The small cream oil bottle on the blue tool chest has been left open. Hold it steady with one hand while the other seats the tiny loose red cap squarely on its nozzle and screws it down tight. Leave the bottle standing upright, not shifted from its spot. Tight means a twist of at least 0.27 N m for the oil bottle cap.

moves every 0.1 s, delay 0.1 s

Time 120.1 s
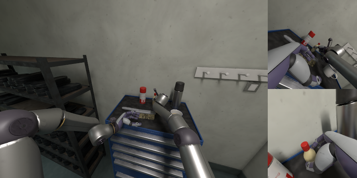C524 R553615442461562568587500550014t515522636i524573638m505532578r489528570 L508605362597521509510501400065t516489637i526408638m505408638r485408634

R500501500t505519496
R500502500
R500502500
R500502500
R500503500
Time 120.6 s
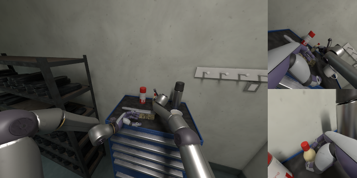C524 R552616442461562568587500550014t516522636i524573638m506532578r489528570 L508605362597521509510501400065t516489637i526408638m506408638r485408634

R500503500
R500502500
R500502500
R500503500
R500503500
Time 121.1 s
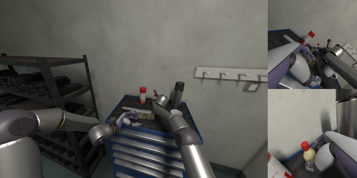C524 R553617442461562568587500550014t516522637i524573638m505532578r489528570 L508605362597521509510501400065t516489637i526408638m506408638r485408634

hold
R500499500
hold
hold
hold
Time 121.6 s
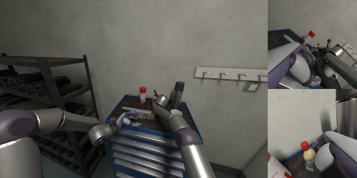C524 R553617442461562568587500550014t517522637i524573638m506532578r489528570 L508605362597521509510501400065t516489637i526408638m505408638r485408634

hold
hold
R500500500t501510499i499490498
Rt501500500i500501500
Rt500499500
